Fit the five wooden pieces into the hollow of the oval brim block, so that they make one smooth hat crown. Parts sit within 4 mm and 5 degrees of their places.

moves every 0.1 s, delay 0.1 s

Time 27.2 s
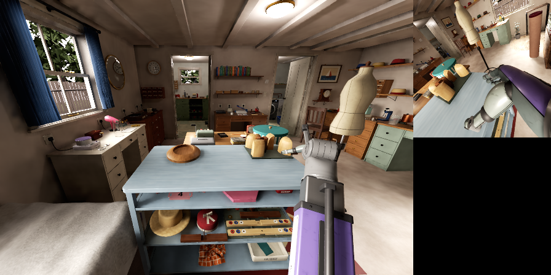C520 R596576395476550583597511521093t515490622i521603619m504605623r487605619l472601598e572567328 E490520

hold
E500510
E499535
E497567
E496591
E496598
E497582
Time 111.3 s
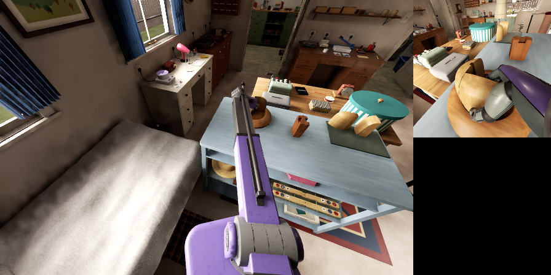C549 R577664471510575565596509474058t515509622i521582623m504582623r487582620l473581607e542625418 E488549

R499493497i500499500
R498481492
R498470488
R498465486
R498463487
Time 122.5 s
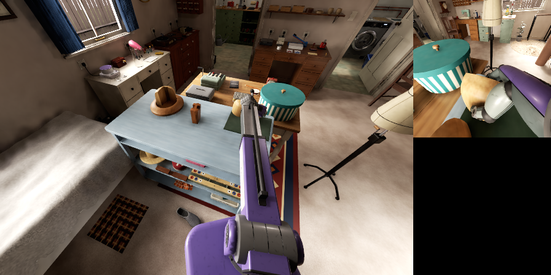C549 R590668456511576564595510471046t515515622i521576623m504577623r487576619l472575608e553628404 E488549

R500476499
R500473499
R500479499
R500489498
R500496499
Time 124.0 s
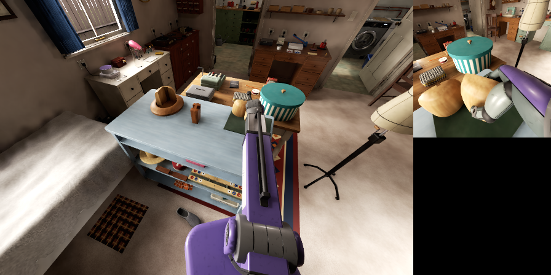C549 R568656437472576558594510532046t515515622i521575623m504576623r487576619l472575608e552619372 E488549

R464501477500469500500
R464501480500469501500
R463501482500470501500
R461502484500470500500
R460502487500469500500
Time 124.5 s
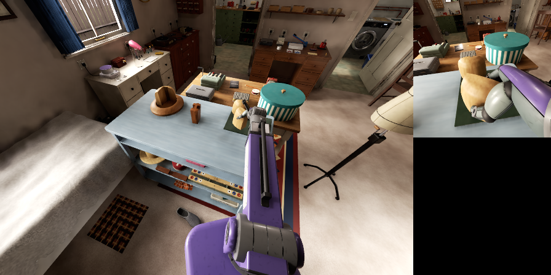C549 R548658427447577536565509575046t515515622i521575623m504576623r487576619l472575608e554620361 E488549

R459502489499469501500
R458501491499469501500
R457501493500470501500
R456501496500469500500
R455501498500469500500
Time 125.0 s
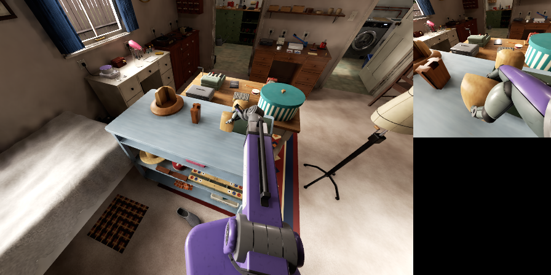C549 R526659422436577504517509598046t515515622i521575623m504576623r487576619l472575608e551620367 E488549

R454501500499470501500
R453502501499470501500
R454503502500471501500
R459504503500474500500
R473506502500483500500
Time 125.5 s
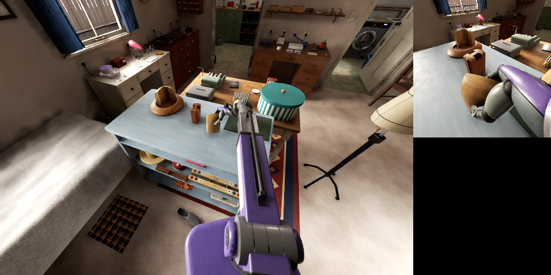C549 R503661421443577473468510594046t515515622i521575623m504576623r487576619l472575608e542622384 E488549

R487508501499492501500
hold
R500501499
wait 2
Rm500493498r501498500
R501502500
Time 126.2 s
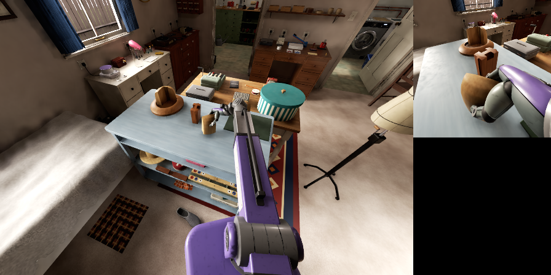C549 R500663421444576468461510592046t515515622i521575623m504576623r487576619l472575608e540624388 E488549

R501507499500499500500
R501510499
R500510499
R500509499
R501508499
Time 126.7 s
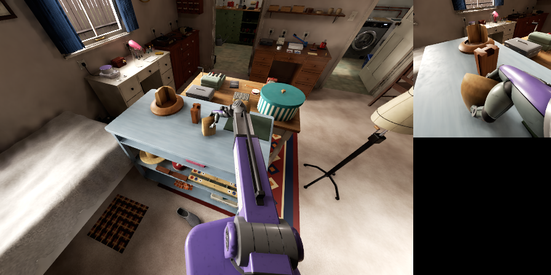C549 R500669421444576467461510591046t515515622i521576623m504576623r488576619l472575608e540628388 E488549

R501505500501499500500
R501502500
R500499499500500500500
R501499499
hold
R501500499t502520496i499486498m500494499r500498500
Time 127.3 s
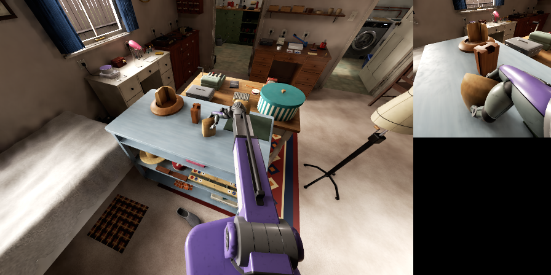C549 R500670421445577467460510591046t515515622i521575623m504576623r488576619l472575608e540630388 E488549

R500500499t501507499i500495499m500498499r500499500
Rt500499500i500501500m500501500r500501500
Rl500501500
Rt499500500i500501500m500501500r500502500l500502500
Rt499500500i500501500m500501500r500502500
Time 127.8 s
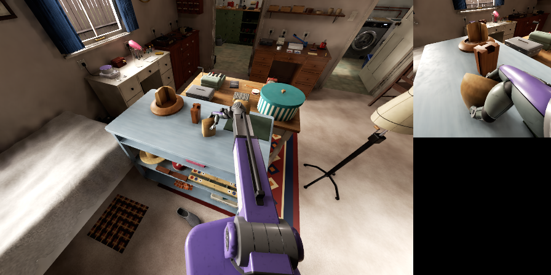C549 R500670421445577467460510591050t515513623i521578623m504578623r488578619l472576608e540630388 E488549

Rt500498500i500503500m500503500r500504500l500504499
Rt500496499i500506500m500505500r500505500l500507499
Rt500497499l500507498
Rt500500499m500502500
R501496500t500503500i500500499
R505485502
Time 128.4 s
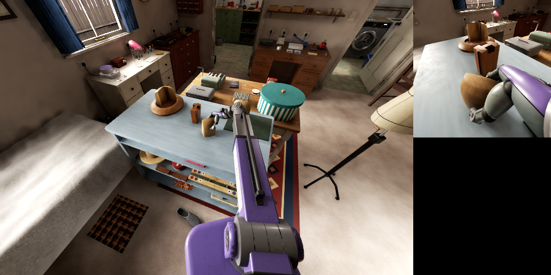C549 R500670421445577467460510591057t515511622i521583623m504582623r488583619l472584606e540630388 E488549

R509472504i500499500
R512464505
R513462506
R512463506
R511467505
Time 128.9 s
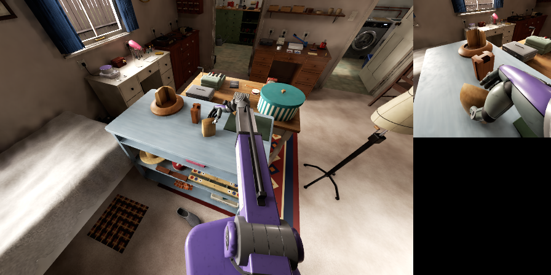C549 R505655424445577468460510591055t515513622i521582623m504582623r488583619l472584606e544616391 E488549

R507479502
R503491500
hold
hold
hold
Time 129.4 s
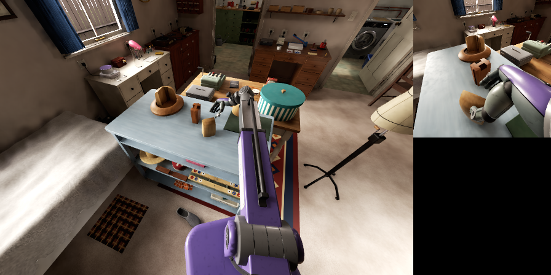C549 R507648425445577467460510591055t515513622i521582623m504582623r488583619l472584606e546611392 E488549

hold
hold
R501500500
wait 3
R515499509500505500500
R530498519500510500500
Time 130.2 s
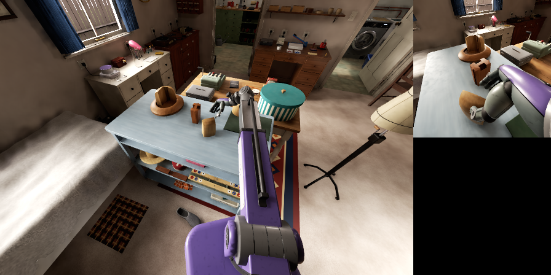C549 R509649427444577469462510592055t515513622i521582623m504582623r488583619l472584606e548612393 E488549

R542498526500513500500
R545498530500515499500
R548498531499516499500
R548497532499517500500
R548497532500516500500
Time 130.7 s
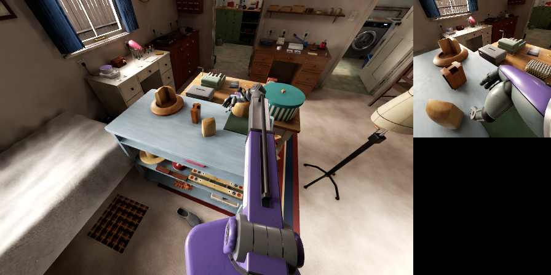C549 R532648442438576483488512599055t515513622i521582623m504582623r488583619l472584606e564611399 E488549

R547498531501516500500
R548498531501516500500
R548498531501517500500
R547497532501516500500
R545497530501516500500
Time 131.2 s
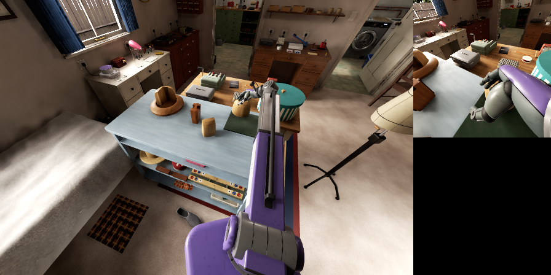C549 R556647459435576501515511598055t515513622i521582623m504582623r488583619l472584606e579610407 E488549

R539498526501514500500
R530498519501511500500
R516499510
hold
hold
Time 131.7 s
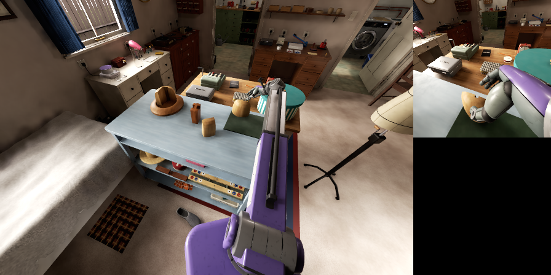C549 R569647468436576512529510595055t515513622i521582623m504582623r488583619l472584606e587610411 E488549

R499498499
hold
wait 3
R499499498
hold
hold
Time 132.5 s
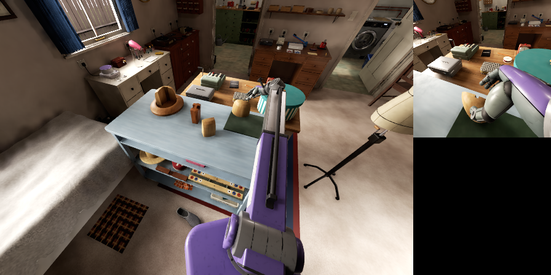C549 R568647468436576512529510595055t515513622i521582623m504582623r488583619l472584606e586610411 E488549

hold
R496509500
R493519501499500500500
R490525501
R491525501
R491525501
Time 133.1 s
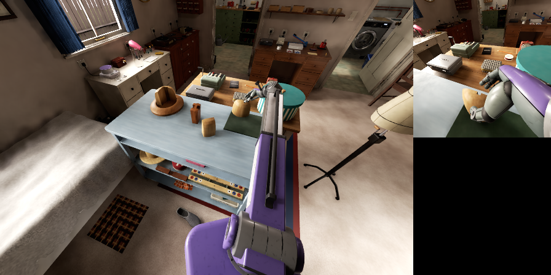C549 R565655469436576511529511595055t515513622i521582623m504582623r488583619l472584606e583618412 E488549

R491525500
R491524500
R491522500
R494513500
hold
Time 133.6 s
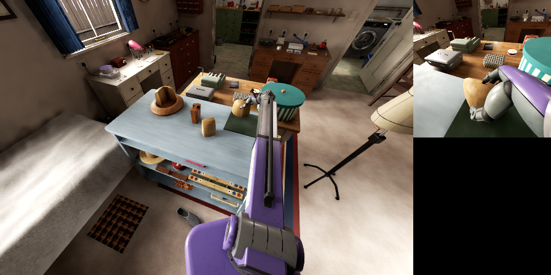C549 R561667470436576511529511595055t515513622i521582623m504582623r488583619l472584606e580628413 E488549

hold
R501499499
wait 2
Rt500501500i500499500m500499500r500498500l500498500
Rt500504500i500496500m500495500r500495500l500495501
Rt500504500l500497501
Rt500504500i500496500m500495500r500495500l501500500
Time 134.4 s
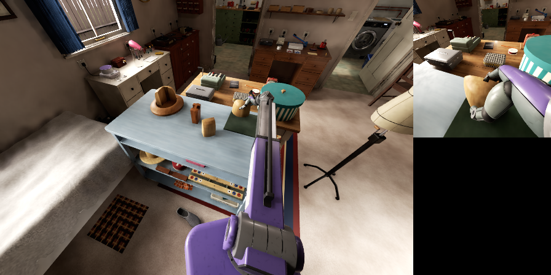C549 R561668470436576511529511595049t515515622i521579623m504579623r488579619l472580607e580628413 E488549

Ri500496500m500495500r500495500l500499500
Rt500502500i500495500m500496500r500495500l500496501
Rt500502500i500495500m500496500r500495500l500497501
Rt500503500i500494500m500501500r500495500
Rt500504500i500494500r500495500l500496501
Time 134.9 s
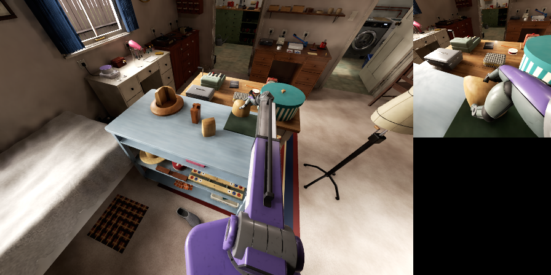C549 R561668470436576511529511595041t515518622i521573623m504574623r488572619l472578607e580628413 E488549

Rt500505499i500496500m500499500r500499500l500493501
Rt501517496i500492498m500494499r500498499l500492500
Rt502528491i499486497m500491498r500496499l500495500
R500496499t502530490i499484496m500492498
R500484499t502530490i499482496m501491498l500498500
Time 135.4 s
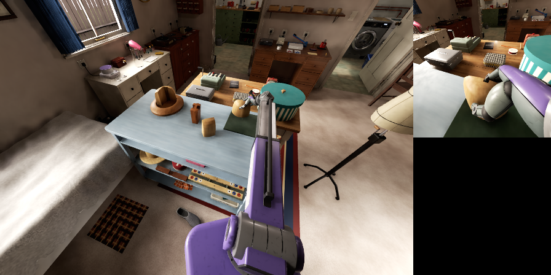C549 R561668470436576511529511595036t516521621i520572623m503572622r487572619l472570608e580628412 E488549

R500468499m501491498r500495499
R500455499l501497500
R500448499
R500446499
R500447499
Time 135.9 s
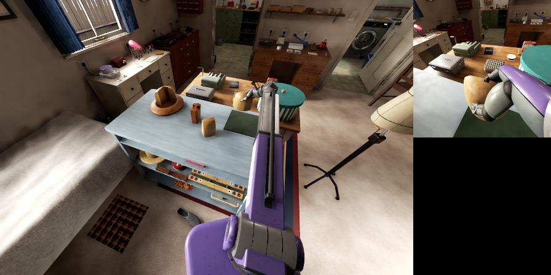C549 R561644470436576511530511595036t516521622i520571623m504572623r487571619l472569608e580610412 E488549

R500451499
R500459499
R500475499
hold
hold
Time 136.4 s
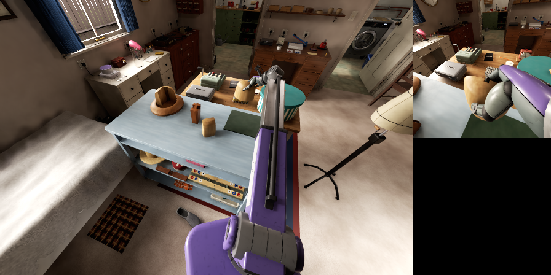C549 R561631470436576511530511595036t516521622i520571623m504572623r487571619l472569608e580596413 E488549

Rt500529490r501495499
hold
B499503499
B498510497
B496521495
B494532492
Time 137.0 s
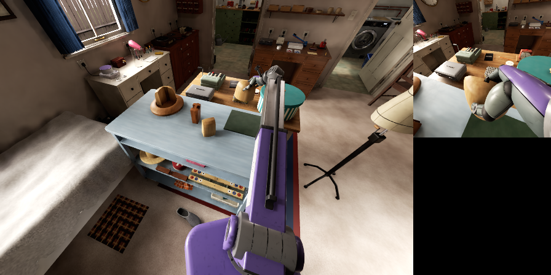C549 R560631469436576511529511595036t516521622i520571623m504572623r488571619l472569608e578596412 E488549

B492542490
B491550488
B489557486
B488563484
B488567483
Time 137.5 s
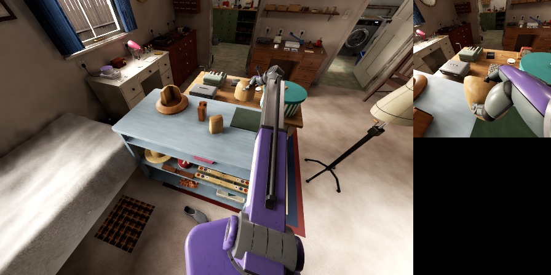C549 R560631469436576511529511595036t516521622i520571623m504572623r488571619l472569608e577596411 E488549

B488567483
B488567483
B488564484
B489560485
Rt499529490i501482496l500499500 B490554486
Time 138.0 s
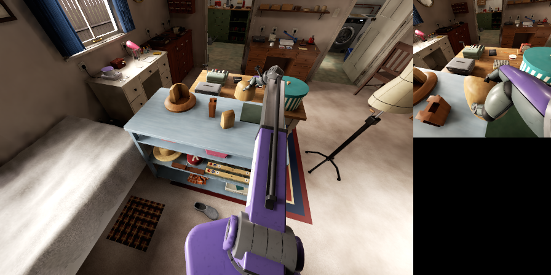C549 R561631470436576511529511595036t516521622i520571623m504572623r488571619l472569608e578596411 E488549

B491545488
B493537491
B495526494
B497514496
B499506498
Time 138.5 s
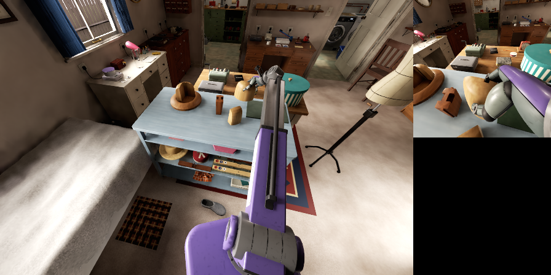C549 R561631470436576511530511595036t515520622i522571623m504572623r488571619l472570608e581596413 E488549

B503506498
B508512497
B513519494
B517526492
B520532490
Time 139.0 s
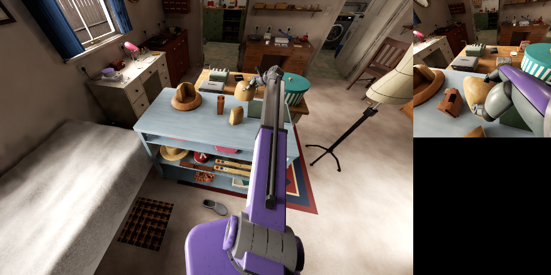C549 R560631470436576511529511595036t515520622i522571623m504572623r488571619l472570608e578596413 E488549

B524538488
B528543486
B531548484
B534553483
B536555483
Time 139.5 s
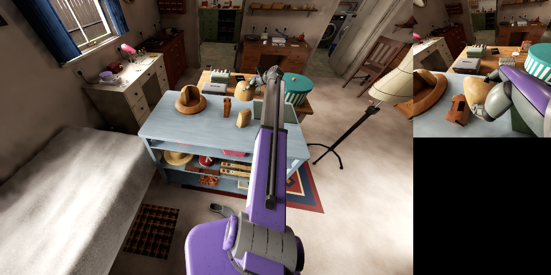C549 R561631470436576511529511595036t515520622i522571623m504572623r488571619l472570608e577596414 E488549

B538558481
B539560480
B540562480
B540562481
B540562480
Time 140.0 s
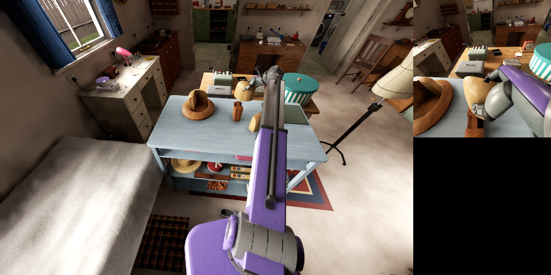C549 R561631470436576511529511595036t515520622i522571623m504572623r488571619l472570608e577596414 E488549

B539560481
B537558482
B535555482
B534552483
B531549485
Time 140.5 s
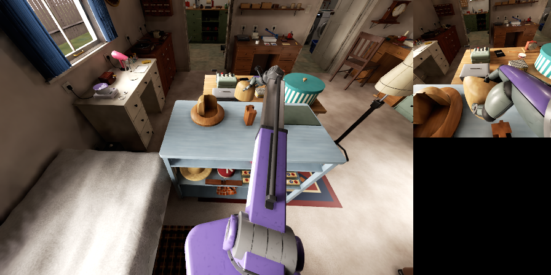C549 R561631470436576511529511595036t515520622i522571623m504572623r488571619l472570608e578596414 E488549

B528544486
B524538487
Rt501529490i499483496m500491497l501498500 B521532490
B516526492
B512519494
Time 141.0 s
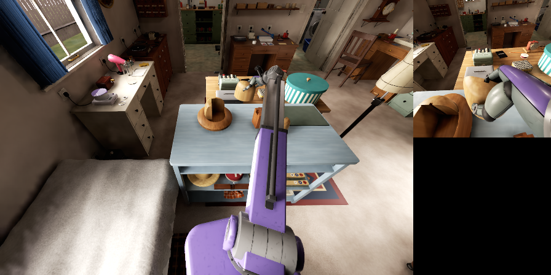C549 R560631470436576511529511595036t515520622i521571623m504572623r488571619l473570608e577596414 E488549

B508512496
B504506498
hold
hold
hold
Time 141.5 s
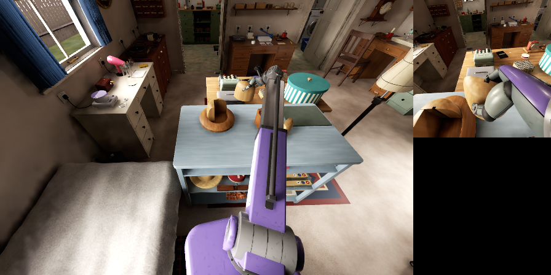C549 R559631470436576511529511595036t515520622i521571623m504571623r488571619l473570608e578596413 E488549

hold
R492498486500497500500
R485498471500494499500
R478505458500492499500
R473515454500491499500
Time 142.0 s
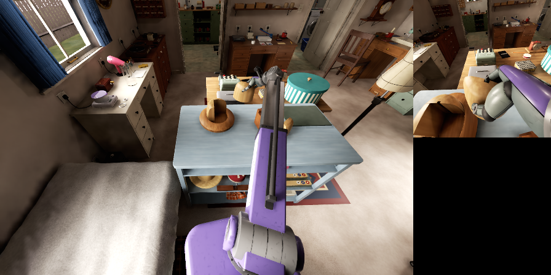C549 R556630462436576508525510596036t515520622i521571623m504571623r488571619l473570608e574596405 E488549

R466521456500489500500
R459522463500488500500
R451523471500488499500
R446523478500489499500
R446522488500489499500
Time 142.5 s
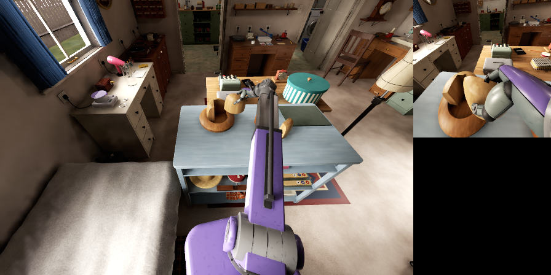C549 R536641442436577497506509599036t515520622i521571623m504571623r488571619l473570608e560606391 E488549

R448523496500490500500
R457525504500493500500
R469527508500495500500
R483522509
R494516508
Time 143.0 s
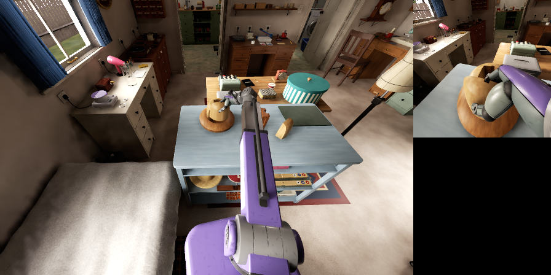C549 R515653441438577488493509599036t515520622i521571623m504571623r488571619l473570608e547617395 E488549

R499508504
R499503502
Rt502529490l500499500
hold
hold
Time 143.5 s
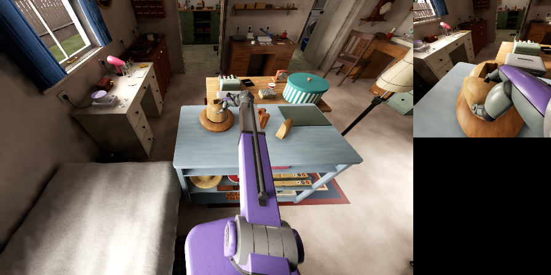C549 R514656443438577489493509599036t516520622i521571623m504571623r488571619l473570608e546618396 E488549

hold
hold
R499501502
R499502503
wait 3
R499503501500499499500
R499505502
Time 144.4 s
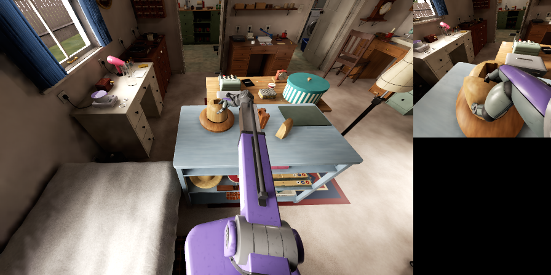C549 R514657443438577489493509599036t516520622i521571623m504571623r488571619l473570608e546619397 E488549

R499504503
hold
R499500501
hold
hold
R499504502
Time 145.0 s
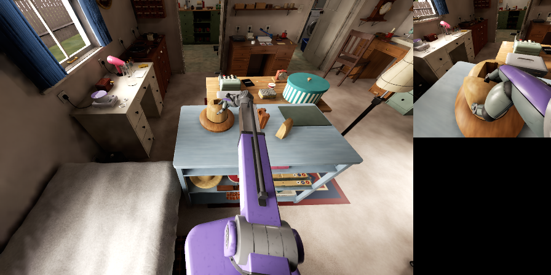C549 R514658444438578488492509599036t516520622i521571623m504571623r488571619l473570608e546619397 E488549

R499507502
R499510502
R499510501
R499509501
R499507501
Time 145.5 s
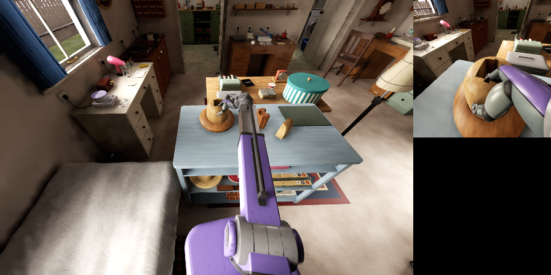C549 R514662444438578488492509599036t516520622i521571623m504571623r488571619l473570608e546623398 E488549

R499506500
R499505500
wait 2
R499501501500500500500t500522494i500487498m500493498r501496499l500499500
Rt500508498i500496499m500498499r500499500
Rt500499500i500501500m500501500r500501500l500501500
hold
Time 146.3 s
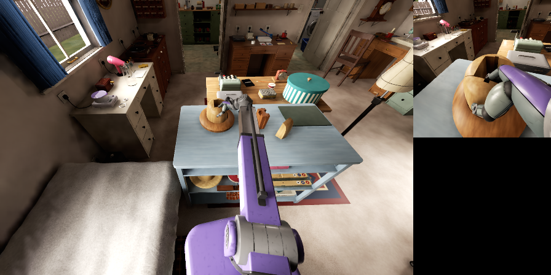C549 R514664444438578488492509599037t516519622i521572623m504572623r488572620l473570608e547625398 E488549

Ri500501500m500501500r500501500l500502500
Rt499500500i500501500m500501500r500501500l500502500
Rt500498500i500503500m500503500r500503500l500503500
Rt500496500i500505500m500505500r500507500l500507499
Rt499497500r500506500l500508499
Rt499499500i500503500
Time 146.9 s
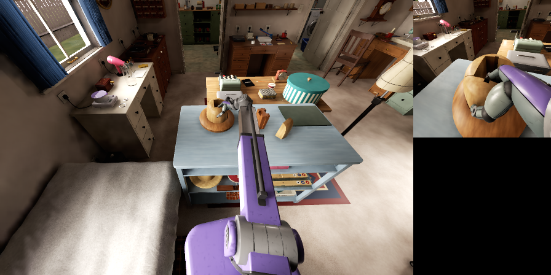C549 R514664444438578488492509599048t516515622i521577623m504578623r488578620l473578607e547625398 E488549

R499499501t499501500
R503488502
R508475503t500501500m500501500
R511466503
R512465503
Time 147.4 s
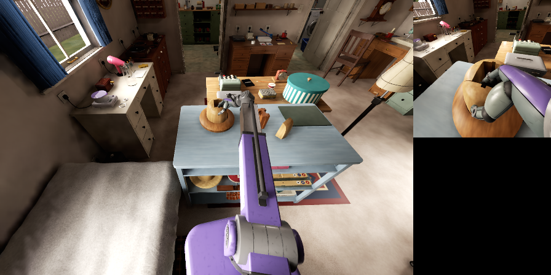C549 R517655445438578488492509599048t515516622i521579623m504579623r488579620l473581607e549617399 E488549

R512465503
R510469504
R505481503
hold
hold
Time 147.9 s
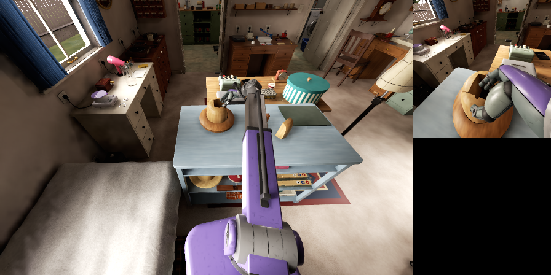C549 R522643446438578488492509599048t515516622i521579623m504579623r488579620l473581607e553606400 E488549

R499501501
hold
R508501498496504499500t500496500i500504500m500504500r500504500l500504499
R523502494488512497500t500493500i500508500m500507500r500507500l500507498
R537502490482519495500t500493500r500507500
R543503488480523494500
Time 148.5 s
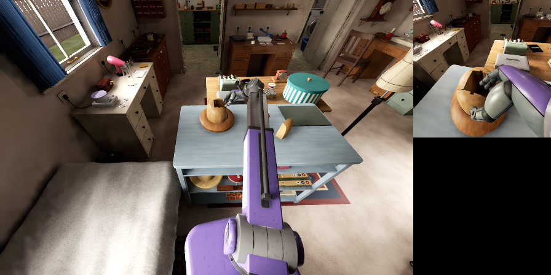C549 R530643443439578486507523597060t515510622i521585623m504585623r488585620l473586605e556603398 E488549

R545503487480526494500
R545503487481527493500
R544503487482527492500
R544502487483528492500
R544502487485529491500
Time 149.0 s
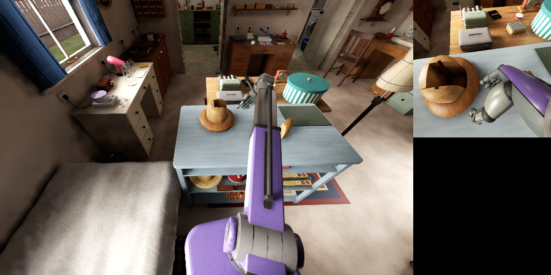C549 R554644436441580489552547571063t515509622i521586623m504586623r488587620l473587605e564597395 E488549

R542502488488529490500
R540502488489530490500
R541502487491531489500
R541502487492531488500
R540502487494531487500
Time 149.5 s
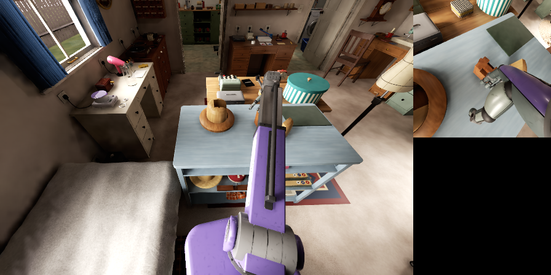C549 R576645430453588503586545525063t515509622i521586623m504586623r488587620l473587605e568594394 E488549

R538501488495530487500
R537502488497530486500
R538502488498530485500
R536502488500529484500
R536502488501529483500
